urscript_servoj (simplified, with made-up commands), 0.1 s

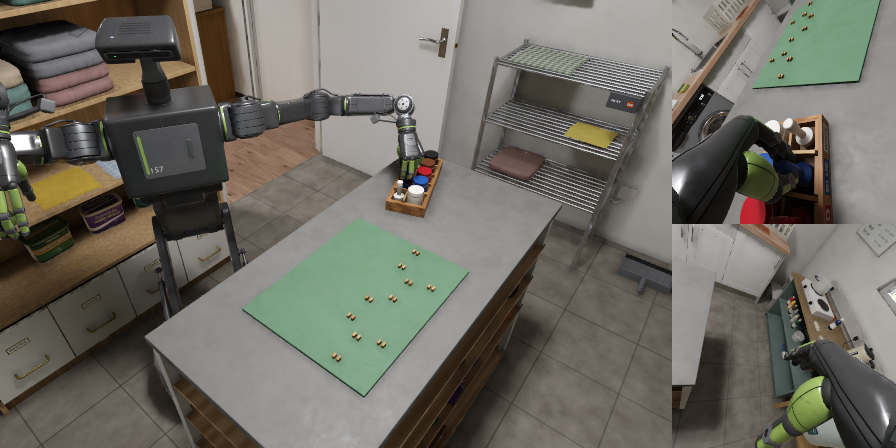R joints 125 64 -80 114 -88 97 -130, 410 -271 381, 0 0 -100, 100 0 0, 96, tips 15 -12 123, 21 106 124, 4 106 125, -13 107 122, -28 104 102. L joints 112 128 -97 70 108 -80 -70, 114 709 87, 1 2 -100, -98 18 -1, 9, tips 16 -32 124, 24 -55 126, 6 -57 125, -10 -43 56, -22 -42 51. Torso joints 422. Base. Camera 1272 53 908, -74 26 -62, 34 94 0
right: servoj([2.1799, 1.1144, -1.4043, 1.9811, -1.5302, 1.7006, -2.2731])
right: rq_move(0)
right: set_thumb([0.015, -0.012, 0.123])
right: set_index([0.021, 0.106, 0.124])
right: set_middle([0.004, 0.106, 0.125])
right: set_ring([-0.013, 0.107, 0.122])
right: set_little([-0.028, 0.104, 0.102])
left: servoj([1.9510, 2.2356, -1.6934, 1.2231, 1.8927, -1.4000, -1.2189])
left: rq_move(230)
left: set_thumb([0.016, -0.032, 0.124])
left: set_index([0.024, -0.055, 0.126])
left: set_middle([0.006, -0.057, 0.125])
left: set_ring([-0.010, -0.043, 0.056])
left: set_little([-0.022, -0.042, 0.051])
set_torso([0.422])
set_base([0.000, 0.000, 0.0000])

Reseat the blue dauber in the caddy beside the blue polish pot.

left: servoj([1.9496, 2.2362, -1.6933, 1.2263, 1.8919, -1.4006, -1.2158])
left: rq_move(255)
left: set_index([0.024, -0.055, 0.125])
left: set_ring([-0.011, -0.042, 0.056])
left: set_little([-0.021, -0.041, 0.051])
